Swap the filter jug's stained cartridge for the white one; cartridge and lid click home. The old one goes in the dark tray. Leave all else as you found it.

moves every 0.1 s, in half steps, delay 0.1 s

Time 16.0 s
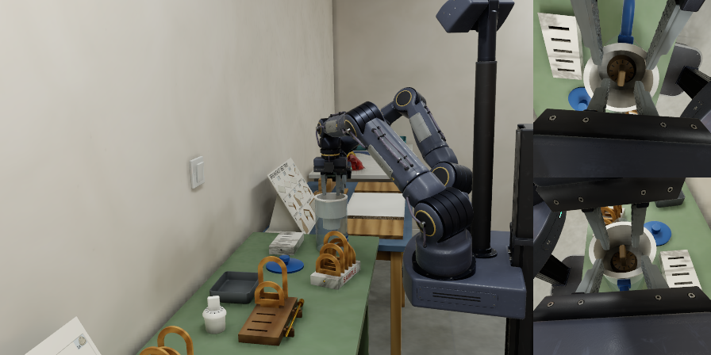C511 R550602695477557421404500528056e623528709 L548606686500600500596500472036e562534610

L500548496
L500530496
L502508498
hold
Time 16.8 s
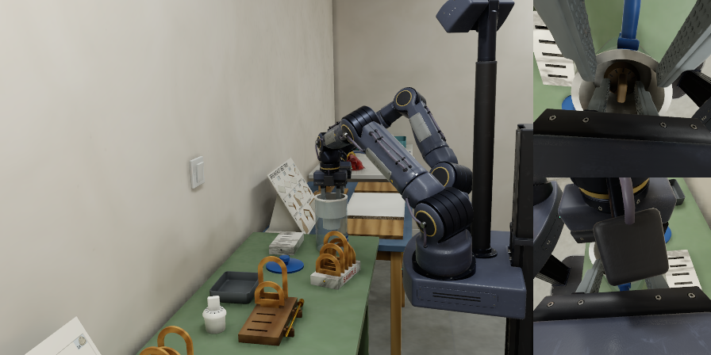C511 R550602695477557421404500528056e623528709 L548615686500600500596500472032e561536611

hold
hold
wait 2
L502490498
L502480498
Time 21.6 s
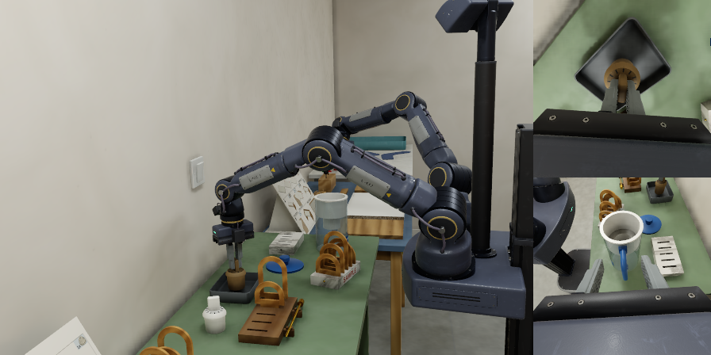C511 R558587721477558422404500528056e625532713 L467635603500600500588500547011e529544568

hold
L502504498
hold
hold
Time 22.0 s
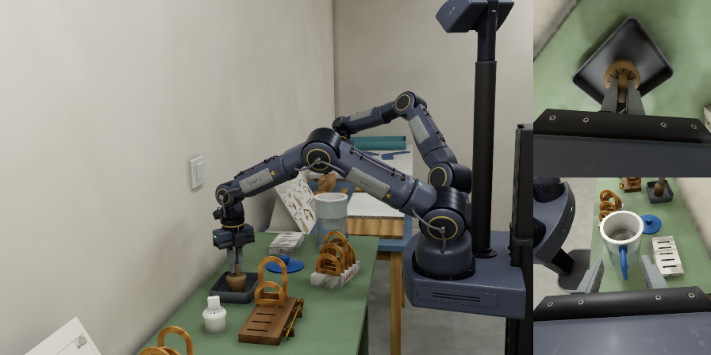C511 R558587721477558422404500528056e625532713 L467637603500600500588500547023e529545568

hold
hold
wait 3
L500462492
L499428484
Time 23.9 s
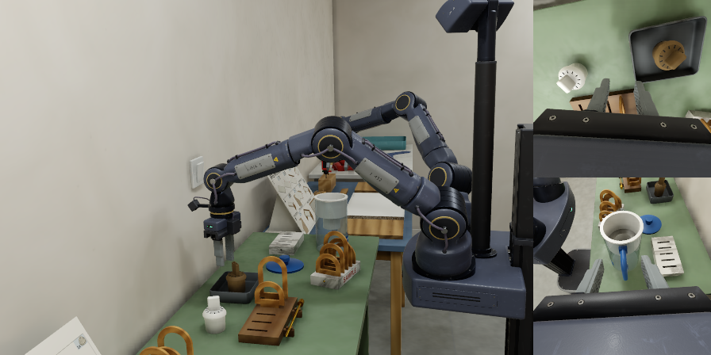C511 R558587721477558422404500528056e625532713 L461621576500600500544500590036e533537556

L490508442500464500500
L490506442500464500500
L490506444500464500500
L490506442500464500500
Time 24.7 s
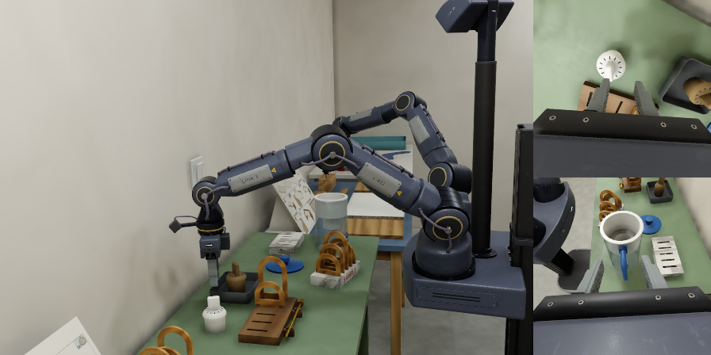C511 R558587721477558422404500528056e625532713 L456624553500600500492500600036e530542549

L499500482500488500500
L500500494
hold
hold
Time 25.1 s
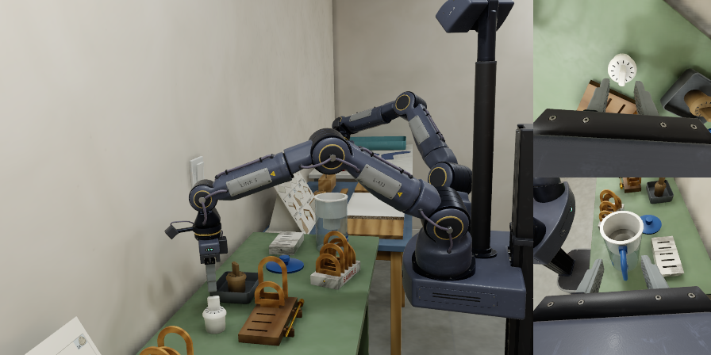C511 R558587721477558422404500528056e625532713 L455625549500600500485500599036e530542548

L502498498
hold
hold
L502498500
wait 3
L504516500
L504534500
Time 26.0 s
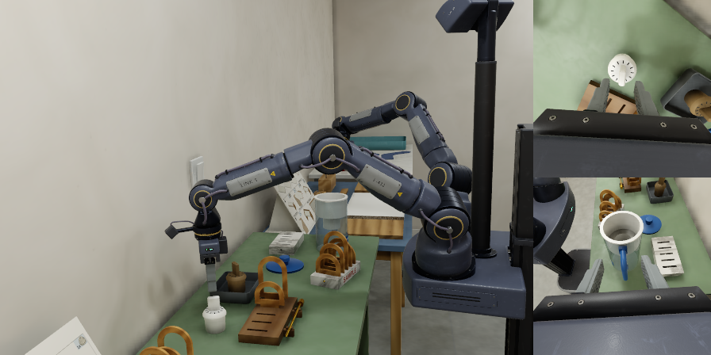C511 R558587721477558422404500528056e625532713 L455626550500600500485500599036e530542548

L504542498
L502540498
L504540500
L502534500500500502500
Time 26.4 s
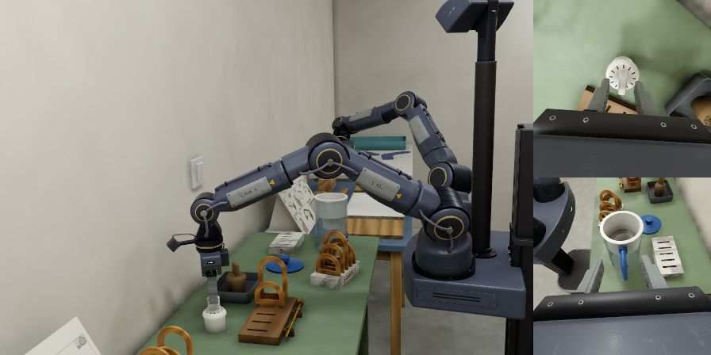C511 R558587721477558422404500528056e625532713 L456635550500600500485500599036e528546548

L502520500
hold
L502500498
L502498498500500500464
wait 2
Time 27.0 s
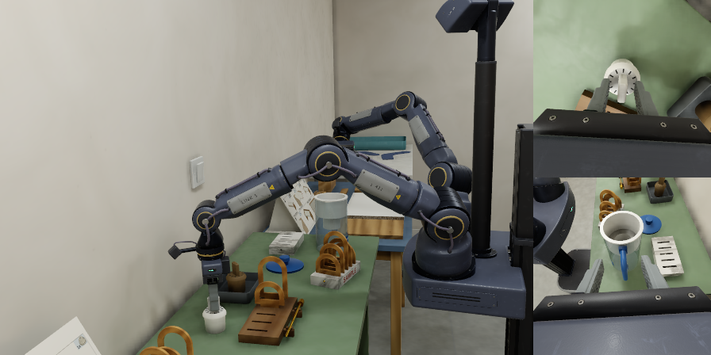C511 R558587721477558422404500528056e625532713 L456638550500600500485500599036e528546548

hold
hold
hold
hold
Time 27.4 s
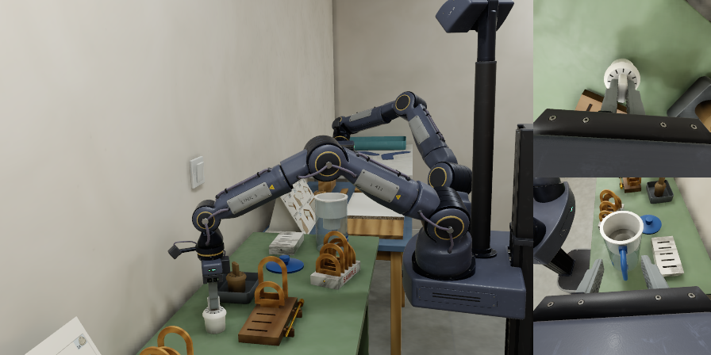C511 R558587721477558422404500528056e625532713 L456637550500600500485500599011e528546549

hold
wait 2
L502464500
L502426500
L504400502
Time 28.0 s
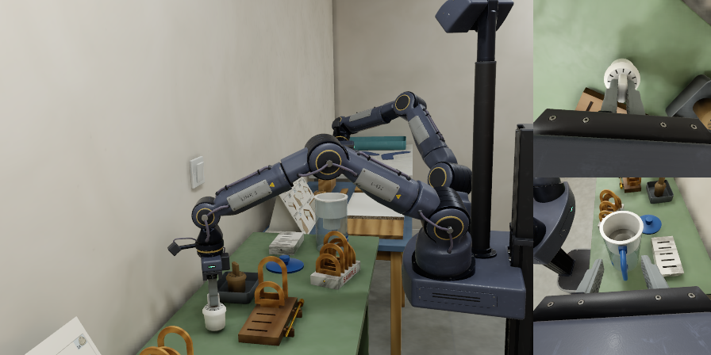C511 R558587721477558422404500528056e625532713 L456630550500600500485500599011e529543548

L508394506
L512392514
L521396527
L531406541500504500500
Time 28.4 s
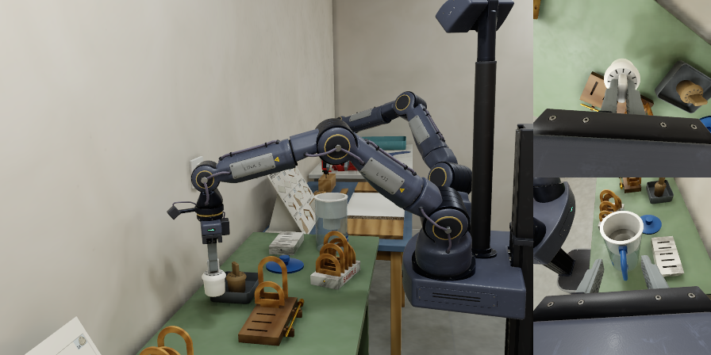C511 R558587721477558422404500528056e625532713 L458608553500600500485500599011e535534550

L540416555500506500500
L548432568500510500500
L554450576500512500500
L559464584500514498500
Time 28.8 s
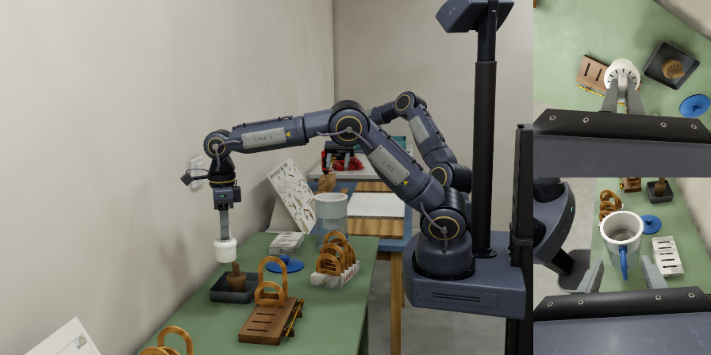C511 R558587721477558422404500528056e625532713 L467594567499600500492500600011e545524553

L561476586500514498500
L563484590502512500500
L561488588502510500500
L563490588500512500500
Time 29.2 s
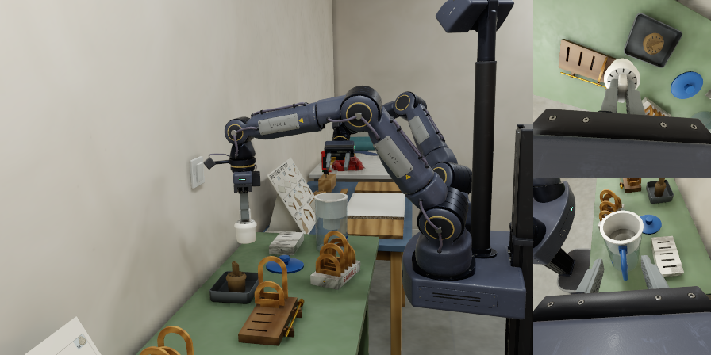C511 R558587721477558422404500528056e625532713 L480590586500600500501500600011e552518557

L561488588500512500500
L561488588500512500500
L563488588500512498500
L563490590500512498500
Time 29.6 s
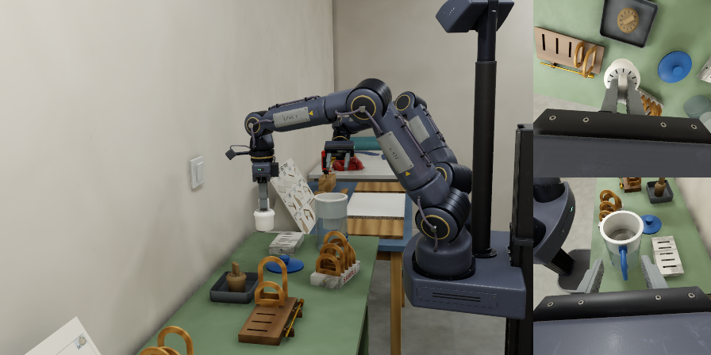C511 R558587721477558422404500528056e625532713 L493588605500600500510500600011e557515562

L563490590502512500500
L563490588502512500500
L563488588500512500500
L561488586500510500500
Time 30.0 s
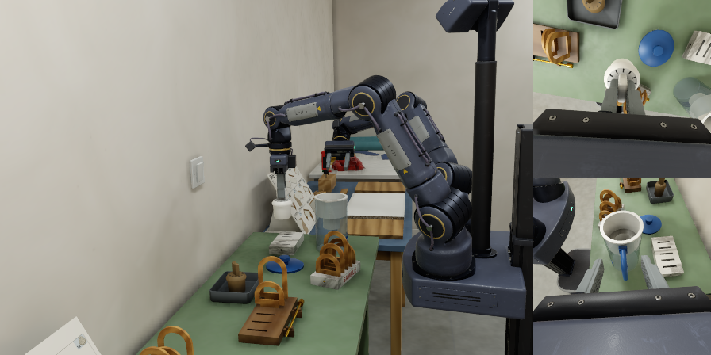C511 R558587721477558422404500528056e625532713 L506586624500600500518500598011e560514569

L561488588502510500500
L561488586502512500500
L561490584500512500500
L561490586500512500500
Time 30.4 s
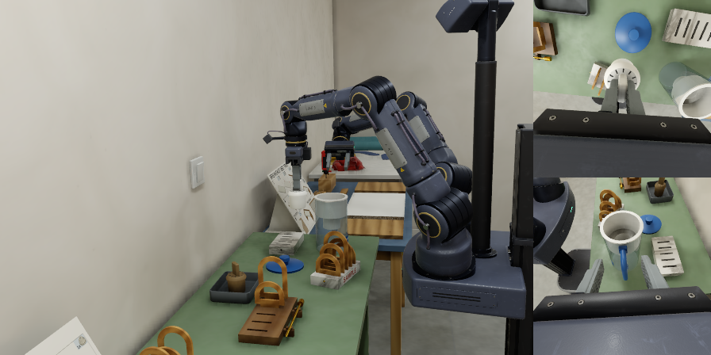C511 R558587721477558422404500528056e625532713 L519584643500600500527500596011e563515578

L561490588500512500500
L561488588502512500500
L561488586502510500500
L561488586500510500500
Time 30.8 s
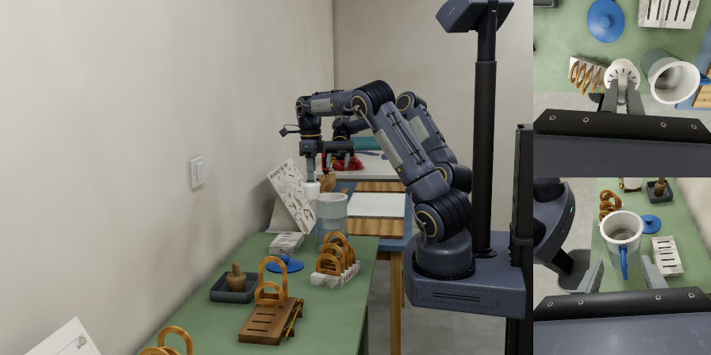C511 R558587721477558422404500528056e625532713 L532582663500600500535500594011e565518591

L561490586500512500500
L561490584502512500500
L557492578502510500500
L544504559500508500500
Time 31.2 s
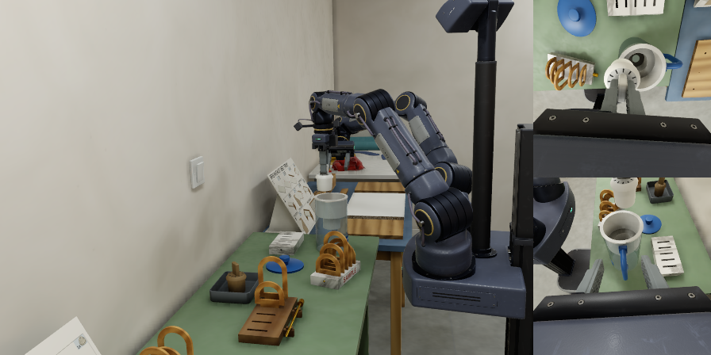C511 R558587721477558422404500528056e625532713 L543580679500600500541500591011e569524603

L527516537500506500500
L512514514
hold
hold
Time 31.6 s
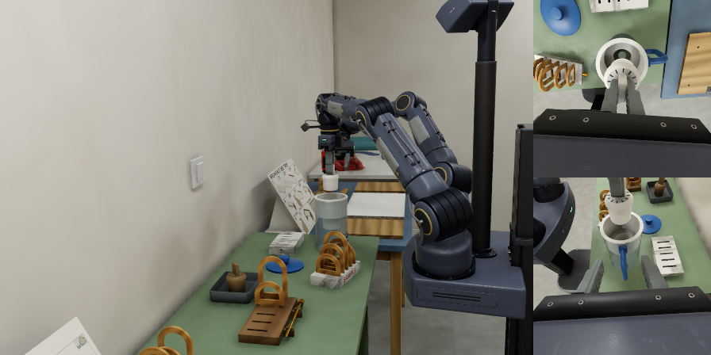C511 R558587721477558422404500528056e625532713 L548583686500600500544500590011e571529611

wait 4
L500498496
hold
hold
L502532496
L502566496
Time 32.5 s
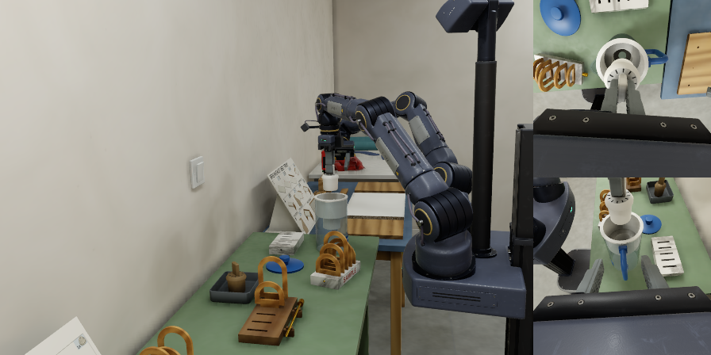C511 R558587721477558422404500528056e625532713 L548583686500600500544500590011e571529611

L500580496
L500574498
L502560498
L502546496
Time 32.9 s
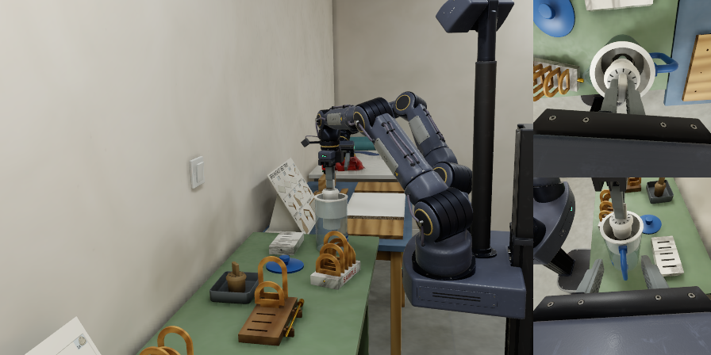C511 R558587721477558422404500528056e625532713 L548600686500600500544500590011e569530611

L502540496e486510504
L500538498e486514506
L500538498
L502536498
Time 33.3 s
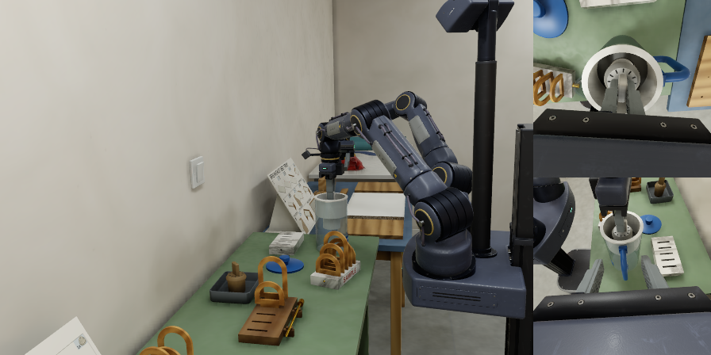C511 R558587721477558422404500528056e625532713 L548609686500600500544500590011e567532612

L502530496
L502522496
L500516496
L500516498
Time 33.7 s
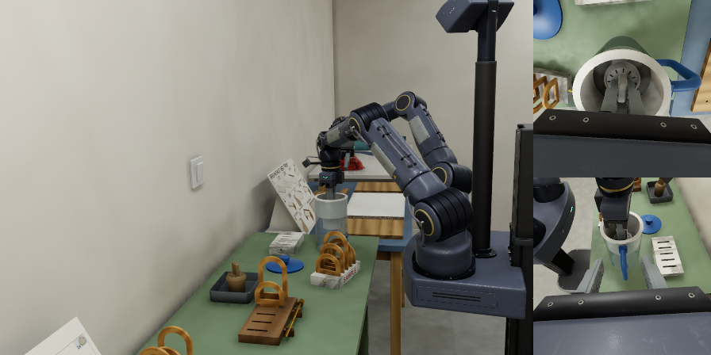C511 R558587721477558422404500528056e625532713 L548615686500600500544500590011e567533613

L500522498
L500528496
L500528496
hold
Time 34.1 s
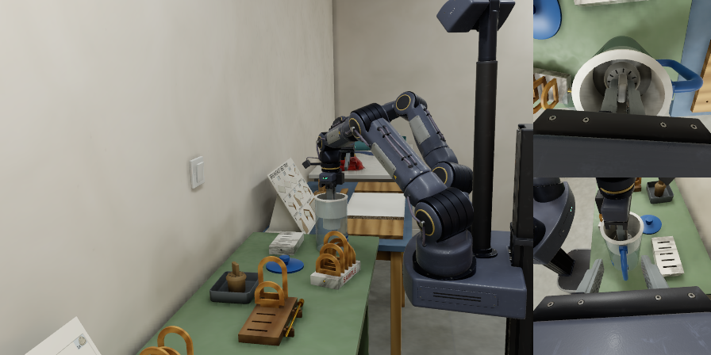C511 R558587721477558422404500528056e624532713 L548615686500600500544500590011e566534613

hold
L500514498
L502502496500500500523
L502500496
hold
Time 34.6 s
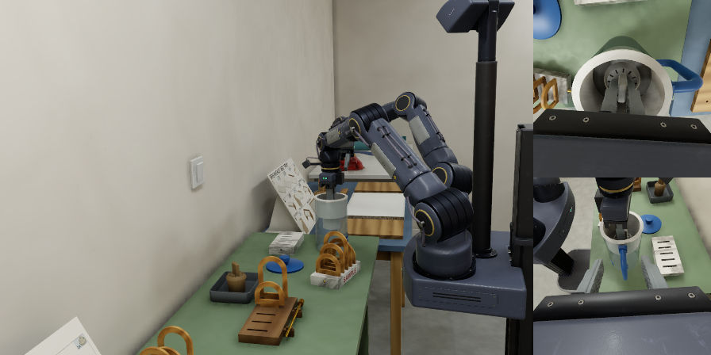C511 R558587721477558422404500528056e625532713 L548615686500600500544500590011e567534613

hold
hold
hold
L500492498
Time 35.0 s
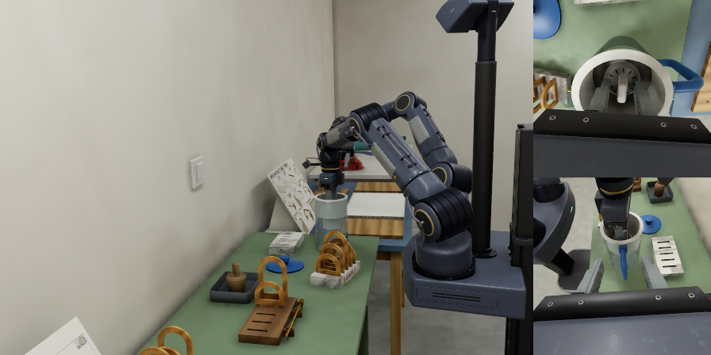C511 R558587721477558422404500528056e625532713 L548615686500600500544500590034e567533613

L498464496
L494434492500500500524
L483416481500502500500
L467418469500506500500
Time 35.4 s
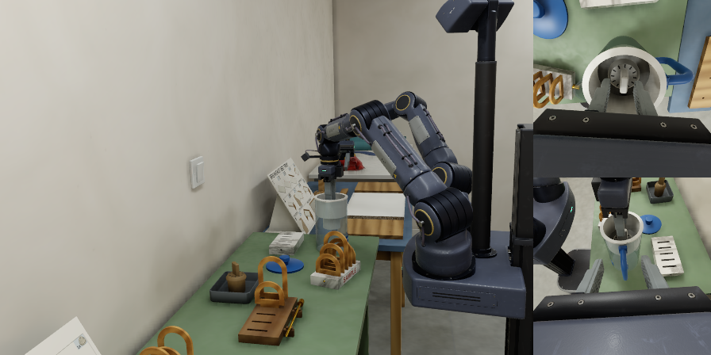C511 R558587721477558422404500528056e625532713 L546604685500600500545500589034e567530610

L453440458500516500500
L446468450500528500500
L436490442500534500500
L424504435500534500500
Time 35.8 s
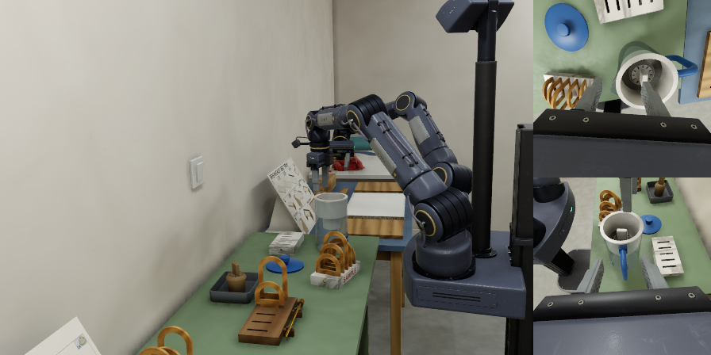C511 R558587721477558422404500528056e625532713 L534595675500600500560500580058e562526601

L420514433500534500500
L422522433500534500500
L428532436500534500500
L436542444500532500500
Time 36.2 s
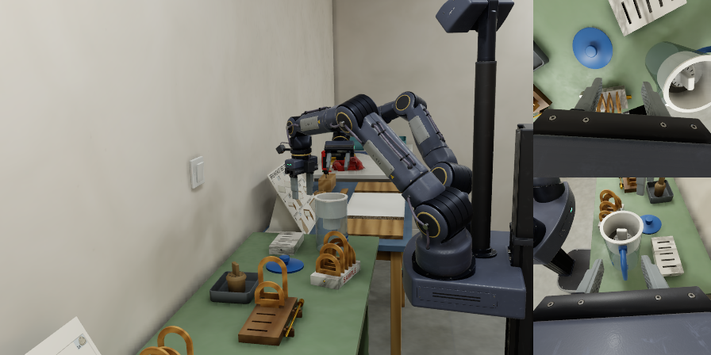C511 R558587721477558422404500528056e625532713 L518600662501600501578499563058e553527593

L440554448500530502500
L447566454500524502500
L459578463500514502500
L471588473500506500500
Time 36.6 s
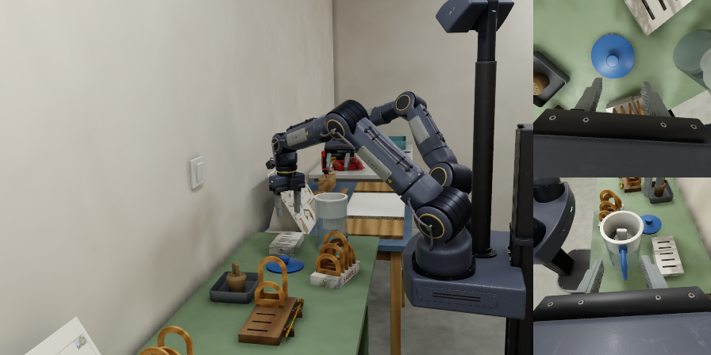C511 R558587721477558422404500528056e625532713 L507614653500600500587500549058e546531588

L481598481
L488598488
L496586494
L500564496
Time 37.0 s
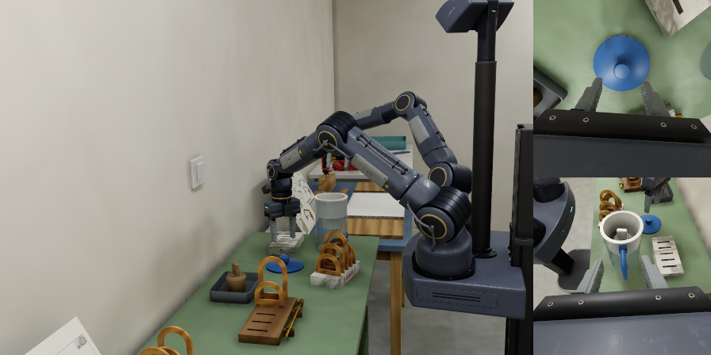C511 R558587721477558422404500528056e625532713 L504634650500600500588500548058e541539591

L502534498
hold
hold
hold
hold
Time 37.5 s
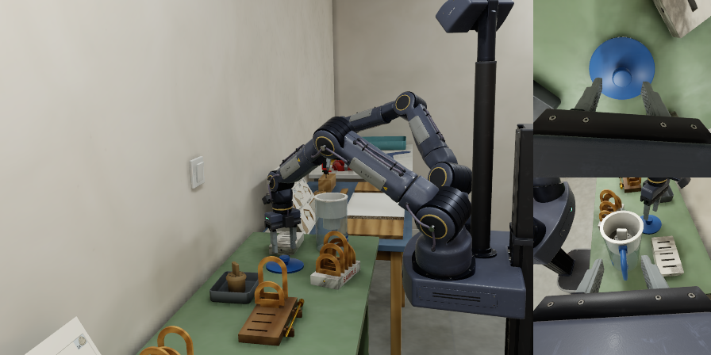C511 R558587721477558422404500528056e625532713 L504639650500600500588500548058e540540592

L502522498
L502544496
L502554496
L500546496
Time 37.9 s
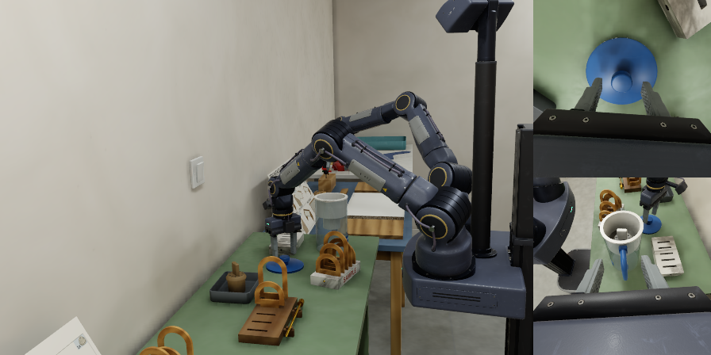C511 R558587721477558422404500528056e625532713 L504646650500600500588500548058e538544594

L500526498
L502508498
hold
L502498498500500500460
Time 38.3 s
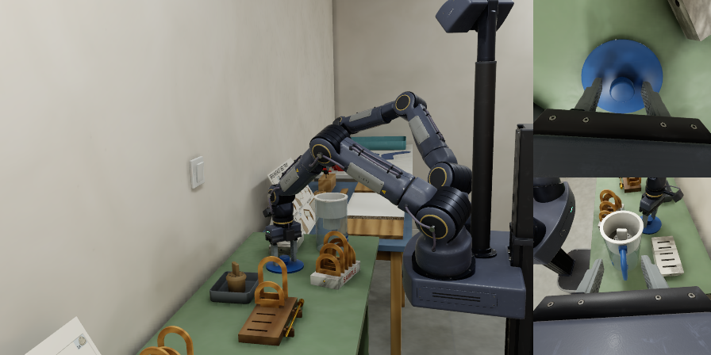C511 R558587721477558422404500528056e625532713 L504650650500600500588500548058e537546595

L500498498500500500460
L500498498500500500460
hold
L502498498500500500460
L502498498500500500462
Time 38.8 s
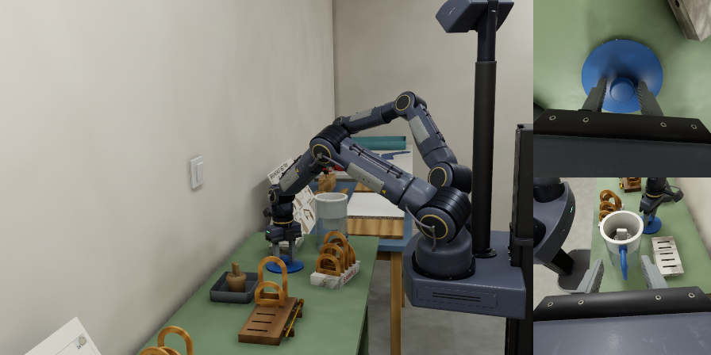C511 R558587721477558422404500528056e625532713 L504650650500600500588500548034e537546595

hold
hold
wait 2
L500464498
L500426498
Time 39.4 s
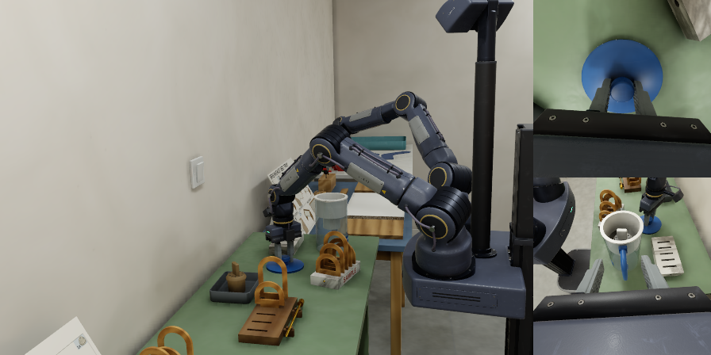C511 R558587721477558422404500528056e625532713 L504648650500600500588500548032e538545594

L502398498
L502392496
L504388500
L510392504
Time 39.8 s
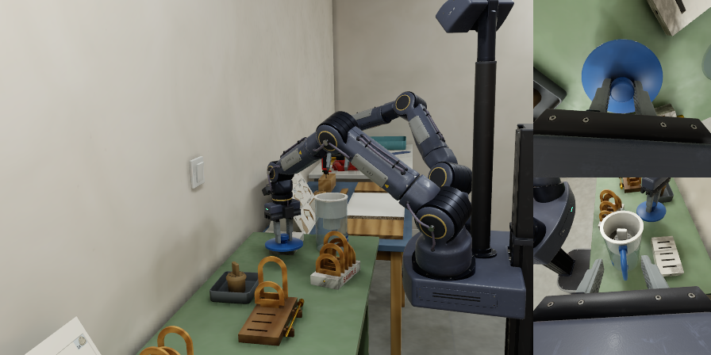C511 R558587721477558422404500528056e625532713 L504626650500600500588500548032e543535590

L520392513
L531400521500498500500
L539416527500486500500
L543434531500474500500
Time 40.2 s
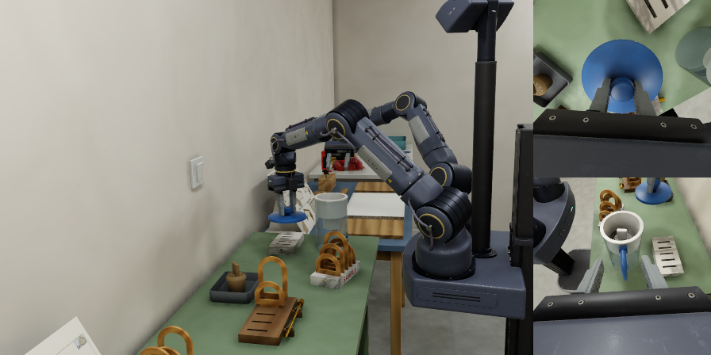C511 R558587721477558422404500528056e625532713 L510605655500600500586500551032e549528589

L547446536500468500500
L553456540500466500500
L559464546500464500500
L564470550500462500500
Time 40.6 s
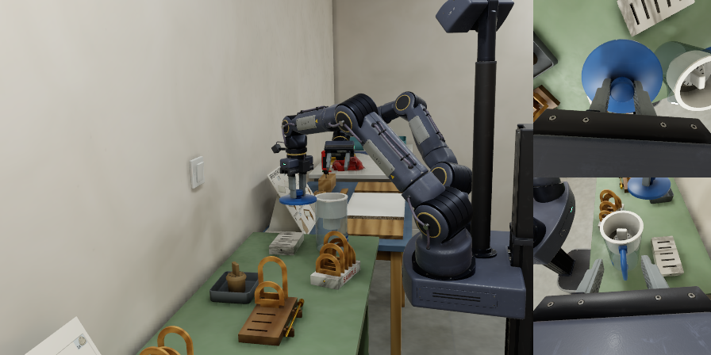C511 R558587721477558422404500528056e625532713 L521596664500600500570500571032e556526594

L568474552502464500500
L572476554502464500500
L572478556500464500500
L570480554500464500500
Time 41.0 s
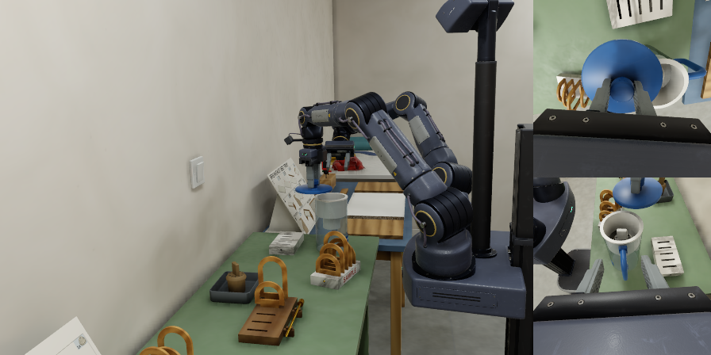C511 R558587721477558422404500528056e625532713 L535591676500600500549500587032e564526603

L566484550502464500500
L557492542502470500500
L537512527500480500500
L522530515
